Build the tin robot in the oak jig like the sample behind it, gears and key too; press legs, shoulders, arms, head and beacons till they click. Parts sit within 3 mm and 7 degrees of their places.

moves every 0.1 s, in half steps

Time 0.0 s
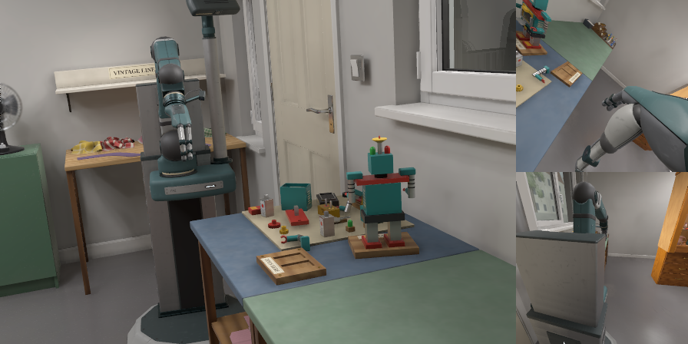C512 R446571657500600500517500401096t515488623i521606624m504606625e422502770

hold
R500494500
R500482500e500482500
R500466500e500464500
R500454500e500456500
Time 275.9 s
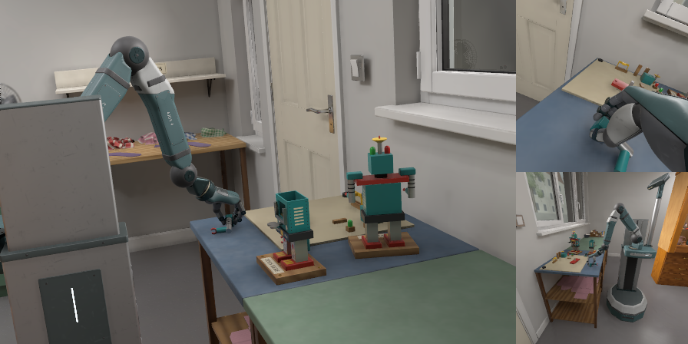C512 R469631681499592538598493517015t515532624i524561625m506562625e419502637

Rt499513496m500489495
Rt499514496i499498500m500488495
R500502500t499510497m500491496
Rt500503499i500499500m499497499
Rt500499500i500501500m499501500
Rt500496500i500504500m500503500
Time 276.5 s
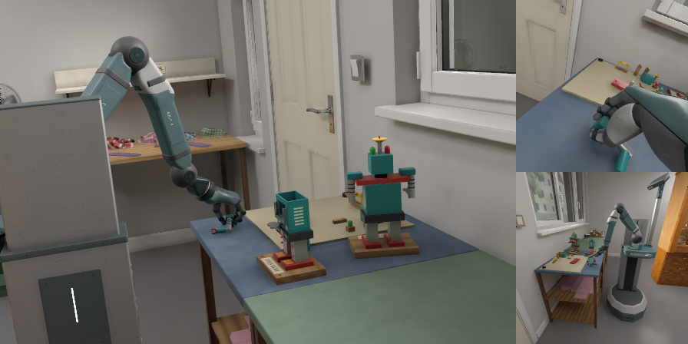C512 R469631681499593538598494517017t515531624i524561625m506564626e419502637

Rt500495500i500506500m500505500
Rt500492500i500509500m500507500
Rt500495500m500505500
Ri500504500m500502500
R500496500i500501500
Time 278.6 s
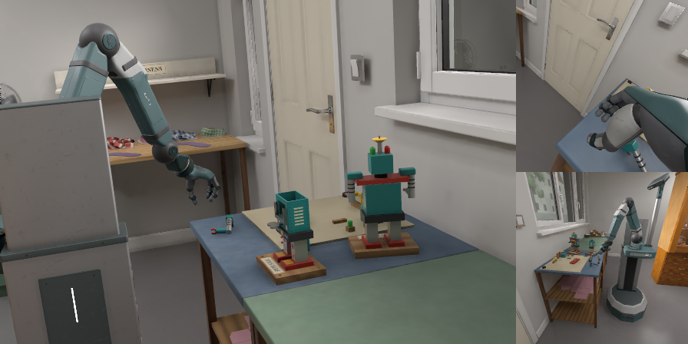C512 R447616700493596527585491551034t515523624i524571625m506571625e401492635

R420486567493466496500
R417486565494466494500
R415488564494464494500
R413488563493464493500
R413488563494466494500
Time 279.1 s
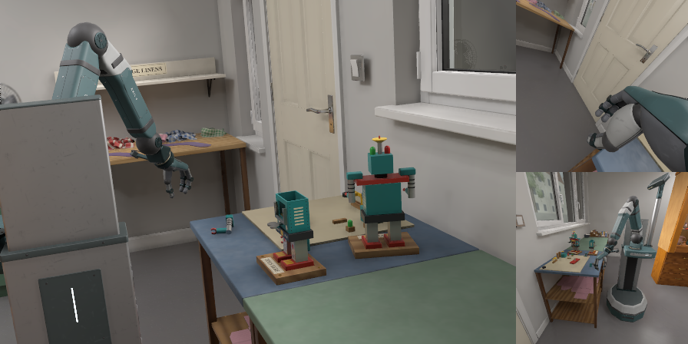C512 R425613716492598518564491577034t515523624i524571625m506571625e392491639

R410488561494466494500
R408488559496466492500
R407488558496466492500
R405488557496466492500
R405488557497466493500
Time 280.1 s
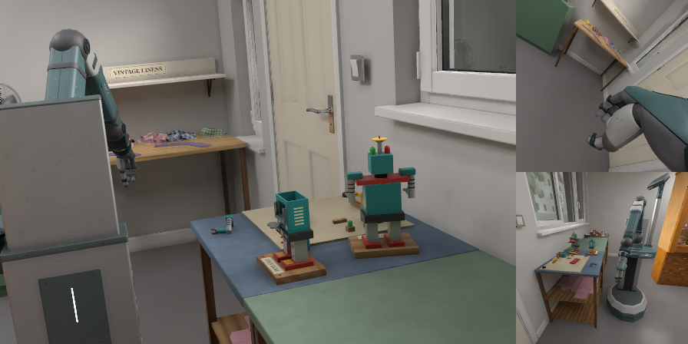C512 R381607743499600508510493599034t515523624i524571625m506571625e378494648

R471496515
R489500505500498500500
R497500501
R498500499
B501500500
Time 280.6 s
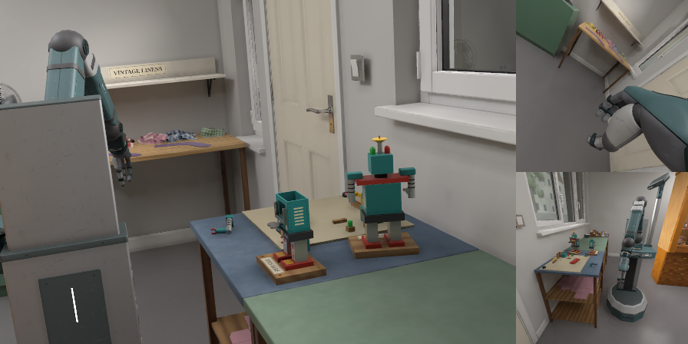C512 R378607744499600507508493599034t515523624i524571625m506571625e377494649

B509500501
B524500503
B539500507
B549501510
B552501510
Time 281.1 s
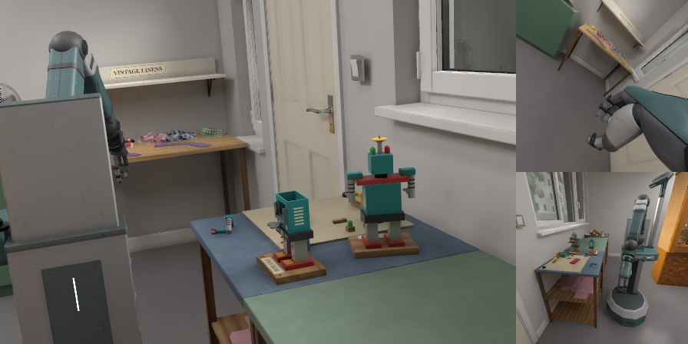C512 R371607761499600507506493600034t515523624i524571625m506571625e372494664

B549501507
B540500505
B525500503
B509500501
B500500495
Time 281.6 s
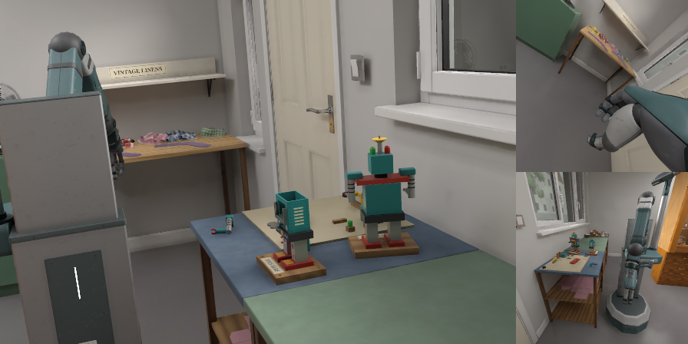C512 R365607776499600507505493600034t515523624i524571625m506571625e366494681

B499500485
B500500475
B500500467
R503498499 B500500461
B500500455
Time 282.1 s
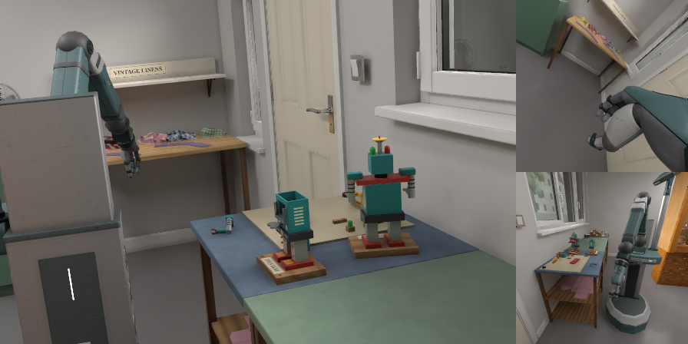C512 R382607775500600508516493598034t515523624i524571625m506571625e371494680

B500500448
B500500442
B500500436
B500500432
B499500427
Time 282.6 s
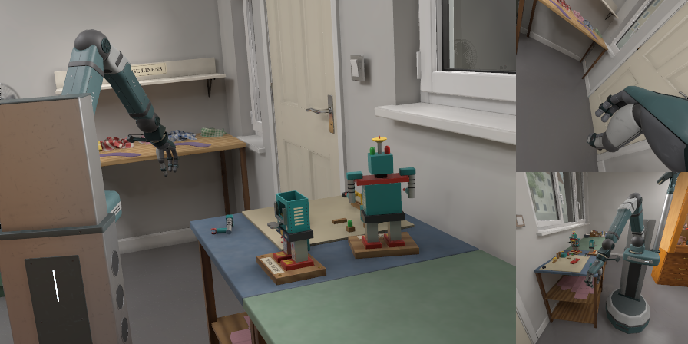C512 R417607768501600507539493592034t515523624i524571625m506571625e384494678

R502500499 B499500424
B500500421
B500500419
B500500417
B500500417
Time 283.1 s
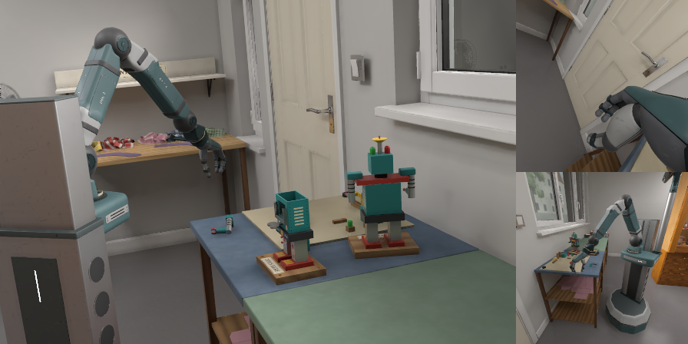C512 R459607746504600507565493576034t515523624i524571625m506571625e400494671

B500500418
B500500420
B500500422
B500500424
B499500428
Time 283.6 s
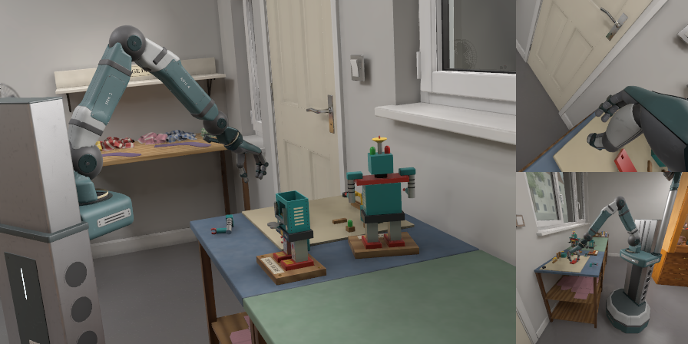C512 R492607714505600505584493553034t515523624i524571625m506571625e414494660

R500500500 B499500433
B500500439
B500500444
B500500451
B500500458
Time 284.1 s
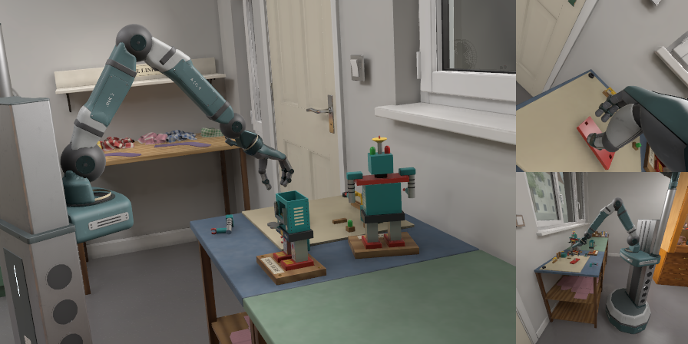C512 R508607686506600504594493534034t515523624i524571625m506571625e421494648

R498500501 B500500465
B500500473
B500500481
B500500489
R501500502
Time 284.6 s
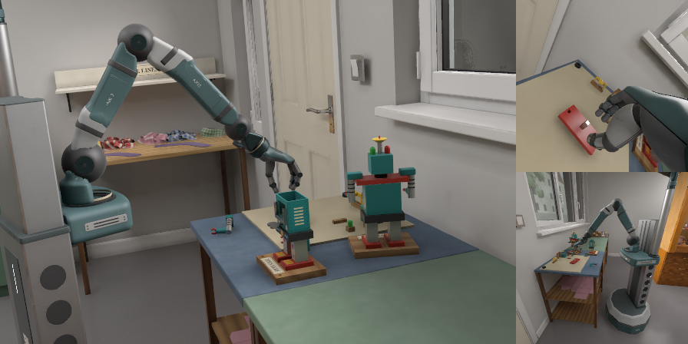C512 R513607675507600504596493527034t515523624i524571625m506571625e423494644

hold
R500500500
hold
hold
R526500511
R552500524500498500500
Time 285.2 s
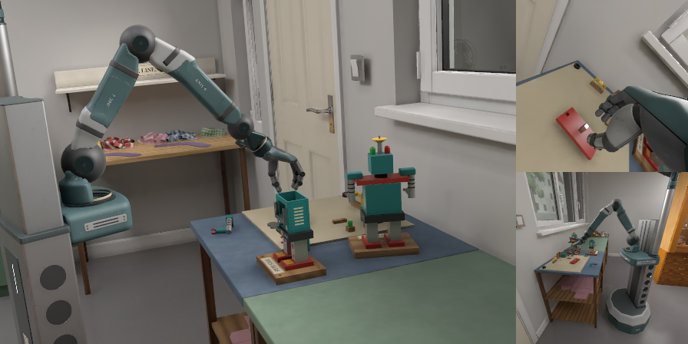C512 R516607677506600504596493527034t515523624i524571625m506571625e424495644

R574502533
R582500537500498500500
R586498539
R587500537
R587500537500498497500
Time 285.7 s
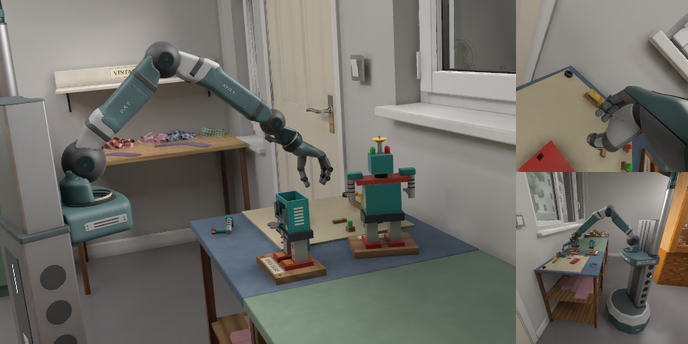C512 R539607686506600504596494529034t515523624i524571625m506571625e438506649

R587500537
R587500537
R587500537502498499500
R583500535
R577498533
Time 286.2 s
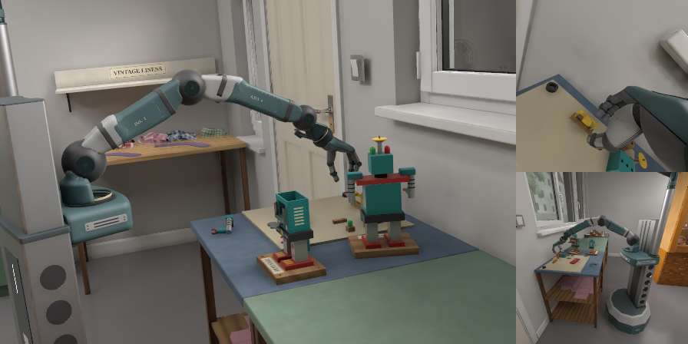C512 R562607697506600504595494530034t515523624i524571625m506571625e452526655

R560498528
R541500519
R522500509
hold
hold
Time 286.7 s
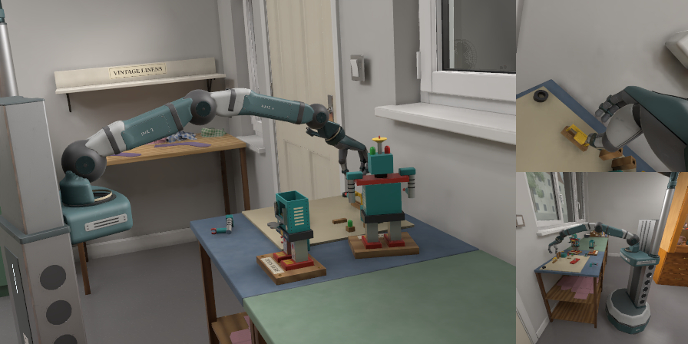C512 R570607700506600504595493530034t515523624i524571625m506571625e458541657

hold
R497524500500500497500
R495548496502500496500
R495554496502502496500
R496550498502502496500
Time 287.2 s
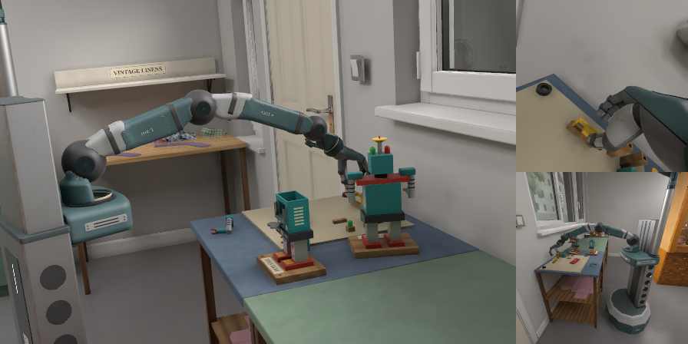C512 R569616699509599505595490529034t515523624i524571625m506571625e458541657

R497542500
R500530500
R500514500
hold
hold
R500500500
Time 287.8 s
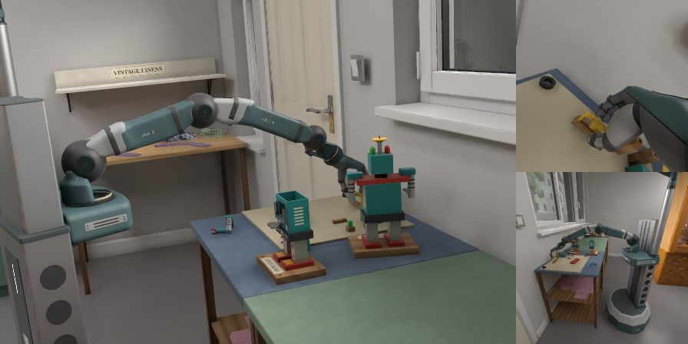C512 R569622699510599506595489529034t515523624i524571625m506571625e459543657

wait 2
Rt500505500i500495500m500495500
hold
Rt500505500i500495500m500495500
Rt500504500i500495500m500495500
Rt500504500i500495500m500495500
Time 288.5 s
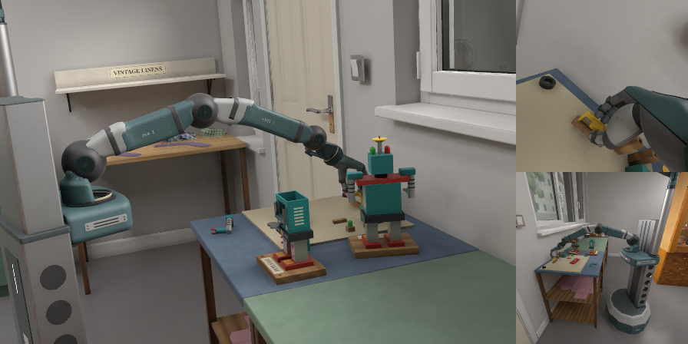C512 R569622699510599506595489529022t515528624i524565625m506565625e459543658

Rt500504500i500495500m500495500
Rt500504500i500495500m501495500
Rt500499500i500495500m501495500
Rt500503499i499499499m500498499
Rt501510497i499497499m499497498
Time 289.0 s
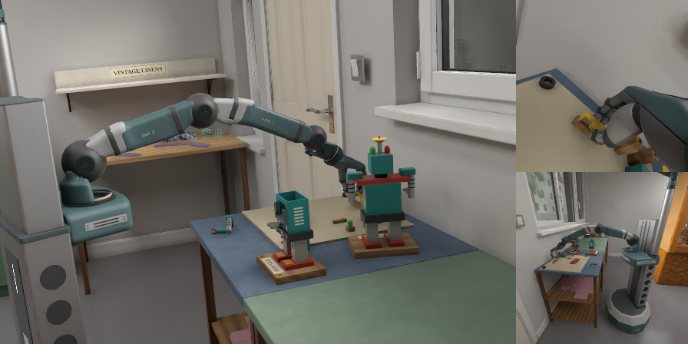C512 R569621699510599506595489529016t515529625i524560626m507560626e459543657

Rt501517495i499495498m499495497
Rt502517495i499494498m500494497
R500486500i499492497m500492496
R500462500
R500432500m499492497
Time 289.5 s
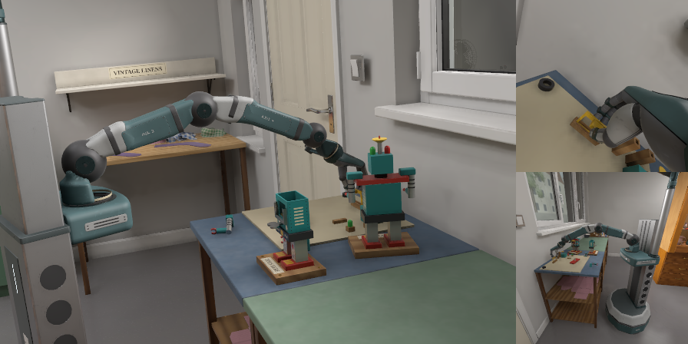C512 R569618699509599506595489529013t515532624i524560625m507560625e458541657

R500408500t501515495m499493497
R500396500
R500392500
R494396489500502500500
R486404471500504500500
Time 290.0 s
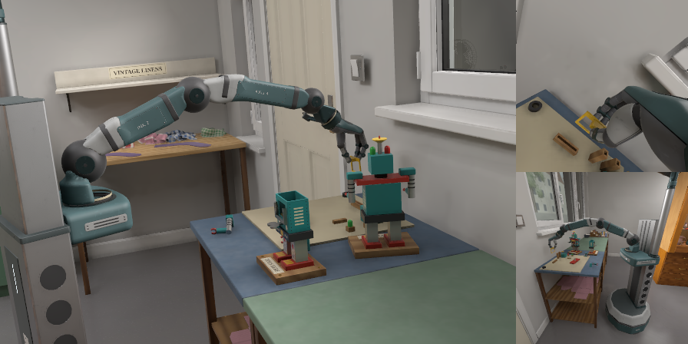C512 R569591699510599506595489529013t515532624i524560625m506560625e454530656

R474422447500506500500
R463452423500510500500
R457476408500512500500
R455488402498512501500
R455492402498512501500
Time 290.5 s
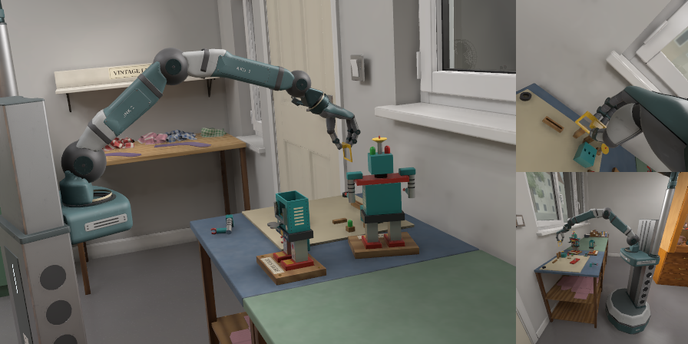C512 R559579678511599505597488520013t515532624i524560625m506560625e442509646

R454494400498514501500
R455492399500514503500
R455492399500514503500
R455492399498516501500
R452492398498516501500
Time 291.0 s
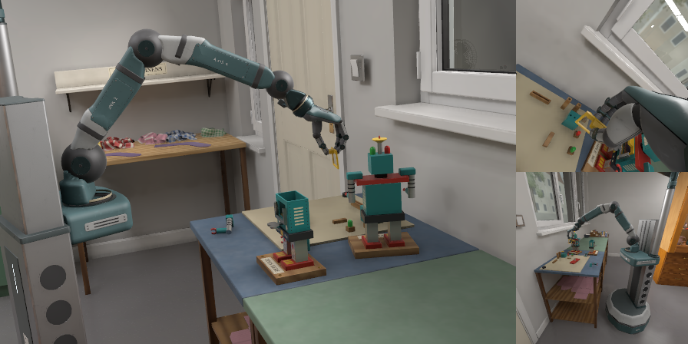C512 R546577651511599503599489507013t515532624i524560625m506560625e430497636

R451492400498516501500
R450492402498516501500
R447492405498516501500
R443492403498518501500
R442490404498518501500
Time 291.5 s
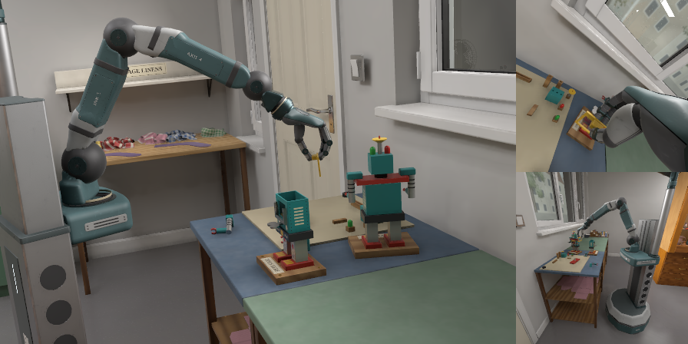C512 R532575626511599501599489491013t515532624i524560625m506560625e416490629

R439490408498518501500
R437492408500518503500
R433490410500520503500
R432490411498520501500
R429490413498520501500
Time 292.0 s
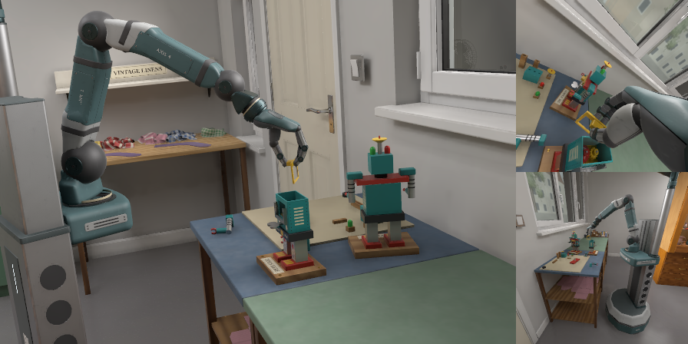C512 R514572602511599499596489474013t515532624i524560625m506560625e403485626

R429488413498522501500
R429488413498522501500
R429488413498522501500
R429488413498524501500
R427488412500524503500
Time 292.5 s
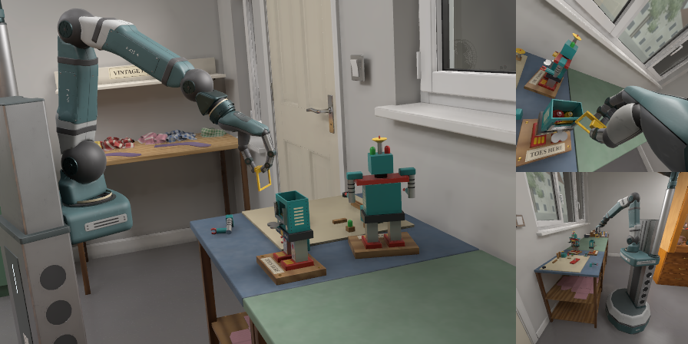C512 R495569580510599497589489455013t515532624i524560625m506560625e390483627

R426488410500524503500
R427488412498526501500
R427488412498526501500
R426488410498526501500
R426488410498526501500
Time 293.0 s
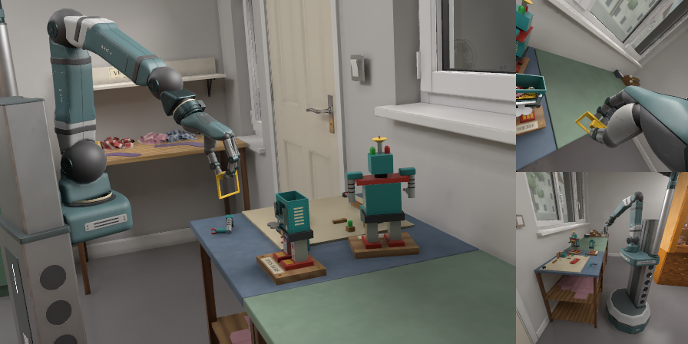C512 R476566557509599494576490435013t515532624i524560625m506560625e385482628

R427486412500524503500
R429486413500524503500
R439488424498522501500
R452492441498516501500
R469494461498510501500
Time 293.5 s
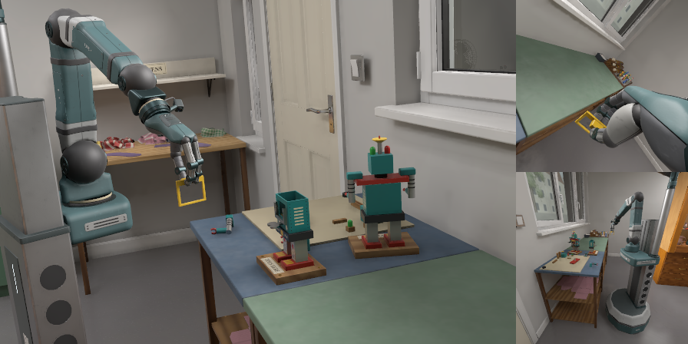C512 R459563538506600493561491421013t515532624i524560625m506560625e384482627

R486496481
hold
hold
R499500498
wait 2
R499500498
hold
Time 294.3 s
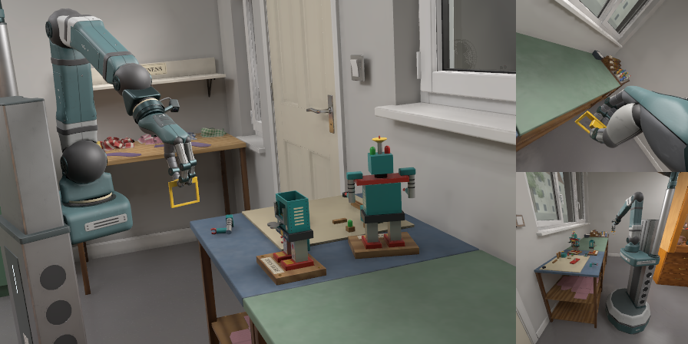C512 R458563535506600492560490420013t515532624i524560625m506560625e385482626

hold
hold
B500500502
B500500507
B500500516
B500500525
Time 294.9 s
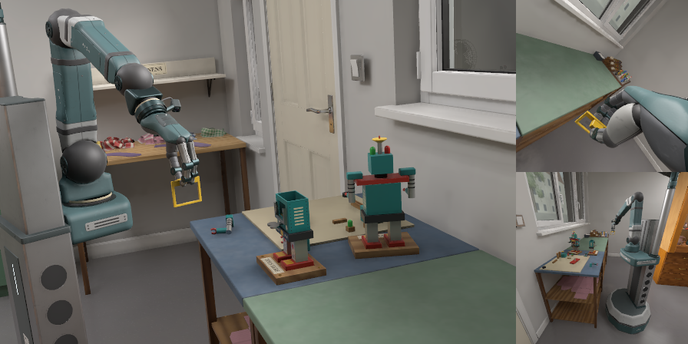C512 R459563537506600492561490422013t515532624i524560625m506560625e385482627

R501500502 B500500534
B500500542
B500500549
B500500555
B500500561
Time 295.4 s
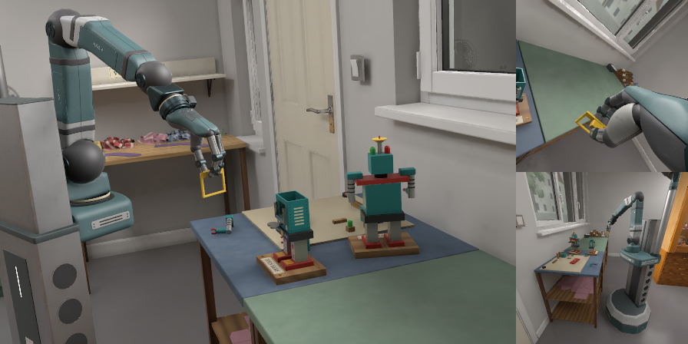C512 R472563554507600493574490433013t515532624i524560625m506560625e384482629

R501500502 B500500566
B500500571
B500500575
B500500578
Rt502515495 B500500580
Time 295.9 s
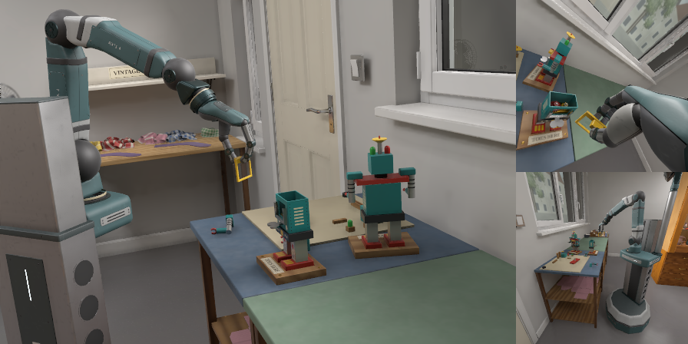C512 R487563584509600496589490455013t515532624i524560625m506560625e381482633

B500500582
B500500583
B500500582
B500500580
B500500578
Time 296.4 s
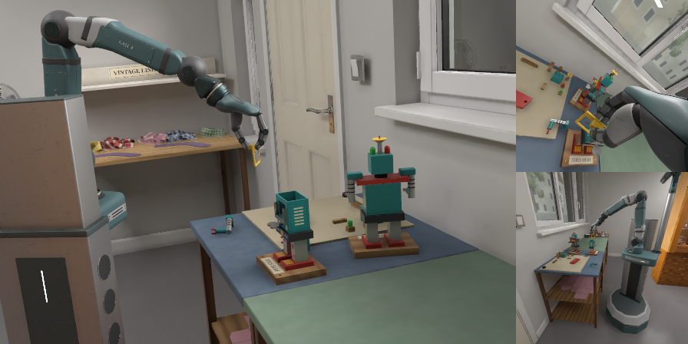C512 R493563622510600499598490485013t515532624i524560625m506560625e377482636

B500500575
B500500571
B500500566
B500500560
B500500554
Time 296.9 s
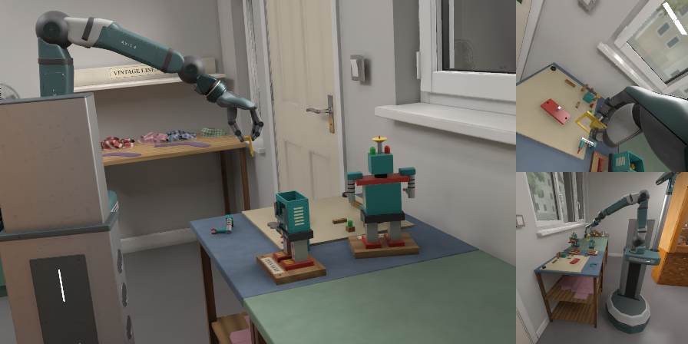C512 R489563655510600501599490511013t515532624i524560625m506560625e373482638

B500500547
R500500500 B500500540
B500500532
B500500524
R500500500 B500500515
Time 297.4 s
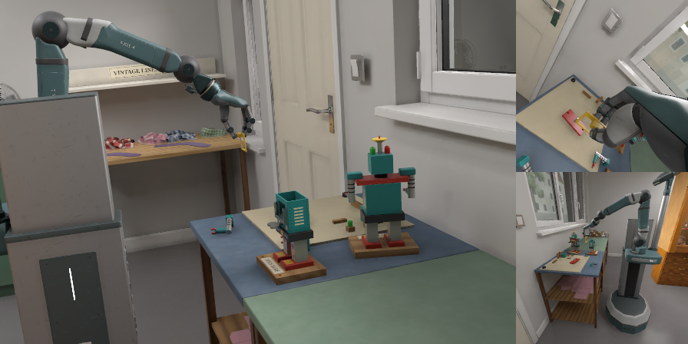C512 R483563671509600502596490525013t515532624i524560625m506560625e371482638

R501500498 B500500507
B496500501
B488500499
B477500499
B466500500
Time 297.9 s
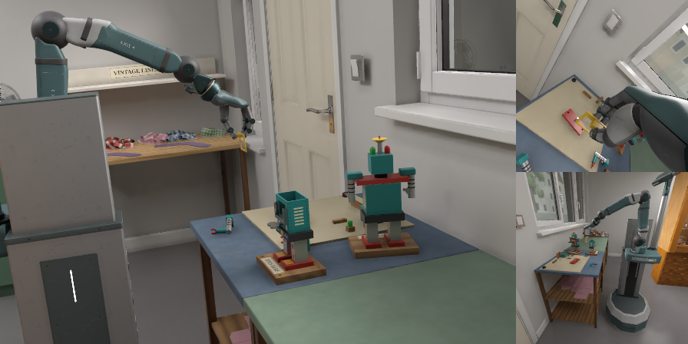C512 R484563668510600502596490526013t515532624i524560625m506560625e372482633

B457500500
B449500499
B443500499
B438500499
B435500500
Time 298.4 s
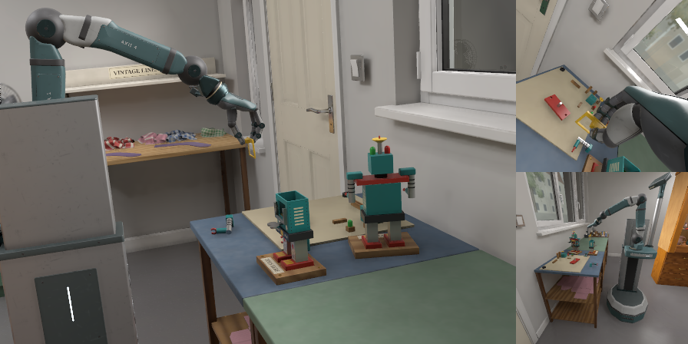C512 R491563640509600502596490526013t515532624i524560625m506560625e379482606

B433500500
B433500500
B434500499
B438500499
B443500499
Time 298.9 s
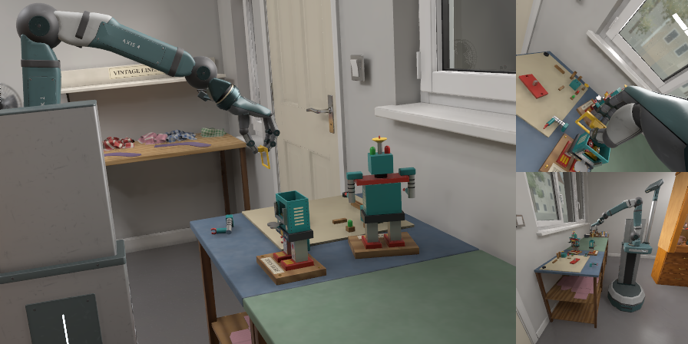C512 R499563604509600503596490526013t515532624i524560625m506560625e388482571

B450500500
B458500500
B467500500
B477500500
B487500500
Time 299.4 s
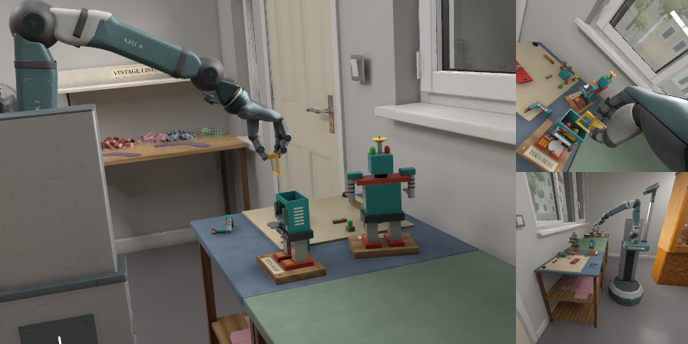C512 R504563584509600503596490526013t515532624i524560625m506560625e393482550

hold
hold
hold
hold
R503522511501498503500
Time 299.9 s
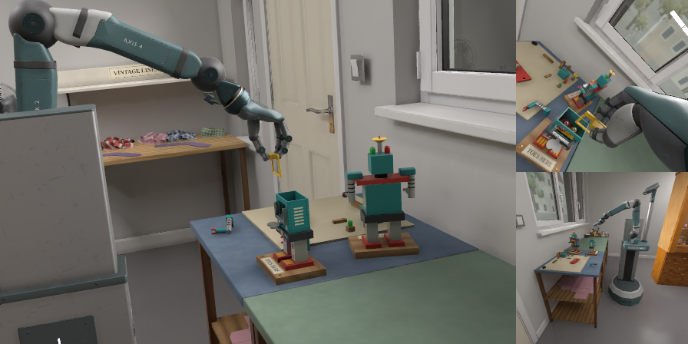C512 R504563583509600502596490526013t515532624i524560625m506560625e393482549

R506544525500496504500
R507548528500496504500
R505538522500496504500
R502520513
hold
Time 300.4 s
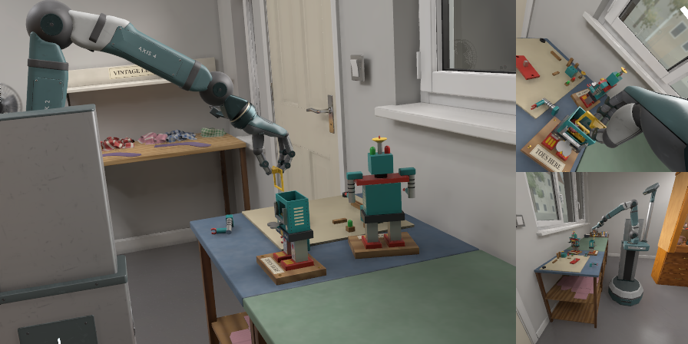C512 R506573588506600502596494529013t515532624i524560625m506560625e400483552

hold
R498500499
R498504499
R497520498
R496536495500502500500
